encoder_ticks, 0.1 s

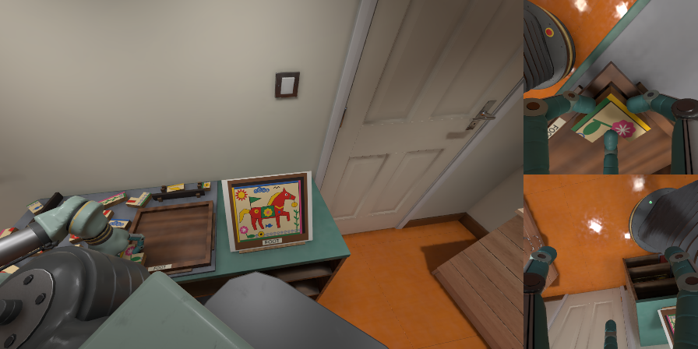R joints 115 85 -84 135 -120 141 90, 266 -382 1098, 0 0 -100, 0 100 0, 142, tips 0 -82 147, 71 41 147, -71 41 147. L joints 105 132 -126 124 -140 91 86, 95 543 811, 0 0 -100, -42 91 0, 41, tips 0 30 132, 25 -14 132, -24 -14 132. Torso joints 377. Base. Camera 93 44 1418, 63 39 -67, 52 -85 0
3355,3014,1094,3589,680,3656,3074,142,0,-82,147,71,41,147,-71,41,147,3246,3545,617,3456,460,3083,3029,41,0,30,132,25,-14,132,-24,-14,132,377,0,0,2048

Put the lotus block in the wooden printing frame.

3352,3016,1093,3591,680,3651,3077,142,0,-82,147,71,41,147,-71,41,147,3257,3547,588,3444,452,3062,3035,27,0,26,131,21,-13,131,-17,-9,128,379,0,0,2048
